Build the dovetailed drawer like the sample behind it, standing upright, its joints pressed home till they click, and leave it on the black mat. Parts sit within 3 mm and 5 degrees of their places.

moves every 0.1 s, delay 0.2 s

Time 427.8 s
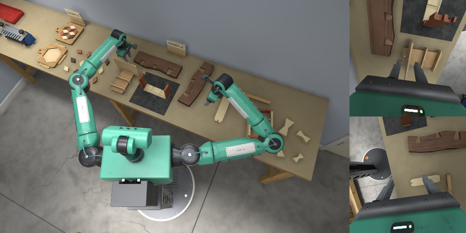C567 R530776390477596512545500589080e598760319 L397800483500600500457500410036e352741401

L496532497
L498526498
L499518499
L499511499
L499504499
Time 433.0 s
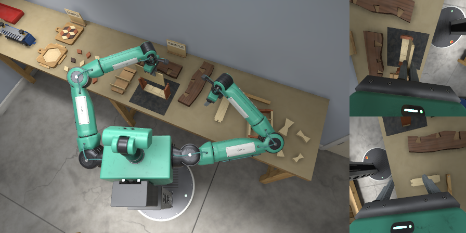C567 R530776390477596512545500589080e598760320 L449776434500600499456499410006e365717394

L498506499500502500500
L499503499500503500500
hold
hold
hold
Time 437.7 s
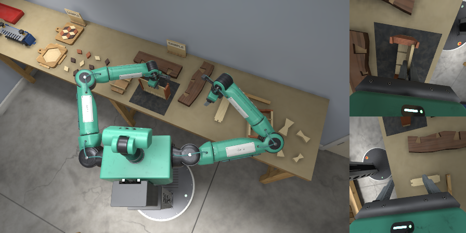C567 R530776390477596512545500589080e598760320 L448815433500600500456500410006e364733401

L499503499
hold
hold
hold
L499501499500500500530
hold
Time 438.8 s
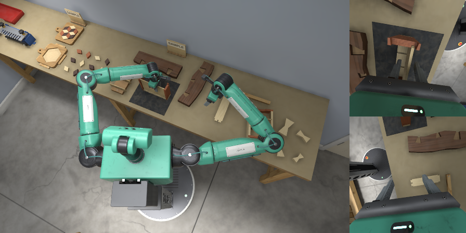C567 R530776390477596512545500589080e598760319 L448817433500600499456500410036e365735402

L499465499
L499463499
L499470499e502486495
L499481499
L499491499
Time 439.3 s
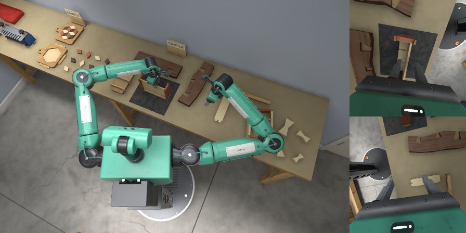C567 R530776390477596512545500589080e598760319 L448803433500600500456500410036e363730399

hold
hold
hold
R503504499500499500500 L496488497
R507509501501497499500 L489475494
R513516503502491498500 L474465488
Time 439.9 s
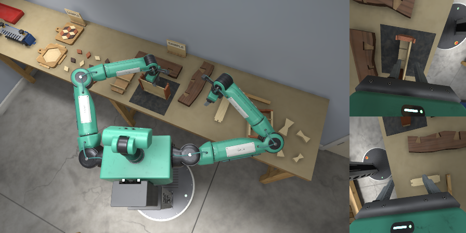C567 R530776390477596512545500589080e598760320 L448800434500600500456500410036e363727398

R516520503503485496500 L459464481
R518524504504479494500 L448468477e452483477
R518525504504475493500 L443474474e448486473
R518527504504473493500 L440480473e446492471
R518528504504472493500 L439484472e445498468
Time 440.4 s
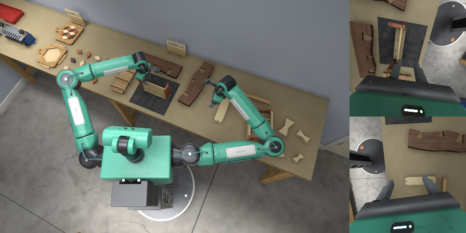C567 R537785392479597511526495596080e599762315 L433785428500600500456500410036e347719391

R517529504503471493500 L438487472e446502465
R516528503503471494500 L438490472e447506463
R515529503502471494500 L437492472e448510460
R513530502502472494500 L438493472e451514458
R512531502501471494500 L438495472e453519456
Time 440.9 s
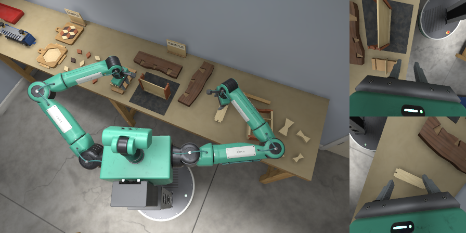C567 R546800394486599507475490596080e599763311 L402777415501600500456500410036e318718374

R511531502501471494500 L437496471e455524453
R509532501501471494500 L437498471e459527451
R507532500500471495500 L437500471500500501500e463531450
R506530500500473495500 L439501472e468534451
R504529500500476496500 L442503474e473537453
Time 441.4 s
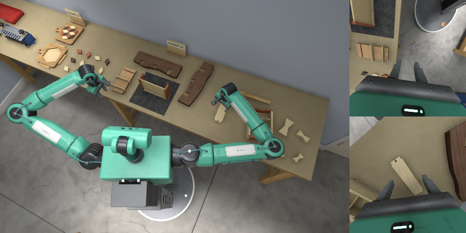C567 R553817395494600503430494571080e599765312 L370775402501600500456500410036e292728351

R502525500500484497500 L455506479e482531464
R501518500500492499500 L470507486
R501510500500497499500 L485504493
L494502497
R500500499500500500500
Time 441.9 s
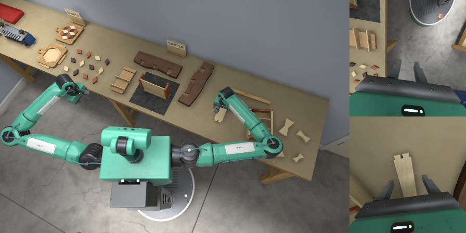C567 R555831395500600500410500543080e599766314 L345777391501600500456501410036e279744330

hold
L500499499
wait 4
R501499499
hold
hold
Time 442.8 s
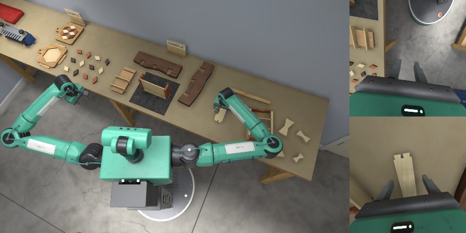C567 R555832396500600500409500542080e599766314 L343777391500600500456500410036e279745329

hold
R503506499 L500499500
R505514498500501500500
R505523498
R503526499500501499500
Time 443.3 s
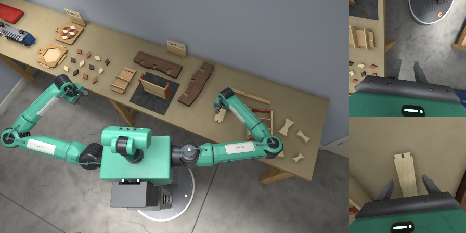C567 R556834395500600500409500542080e599766314 L343777391500600500456500410036e279745329

R501522499
R500514499 L500500499
hold
hold
hold
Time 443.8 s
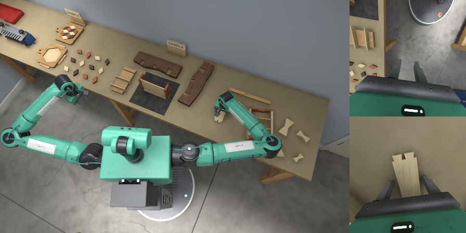C567 R557844395501600500410501543080e599767315 L344777391500600500456500410036e279745329

R500500499500500500460
R500500499500500500460
R499500499500500501460
R499500500500500500490
R499500499500500500490
R500500499501500500490
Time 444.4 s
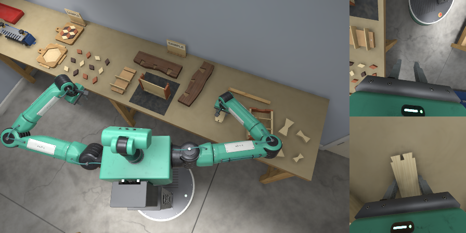C567 R557844395501600500410501543056e599767315 L344777391500600500456500410036e279745329

R500500499
hold
hold
R500500499500500501500
hold
hold
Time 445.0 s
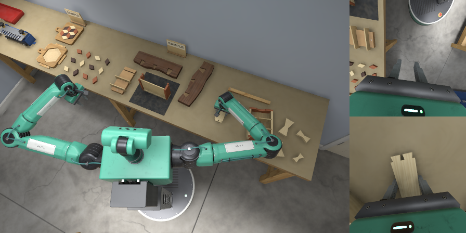C567 R557844395501600500410501543056e599767315 L344777391500600500456500410036e279745329

R500491499
R499480500
R494462501500502500500
R486449503500505500500
R472445505500510500500
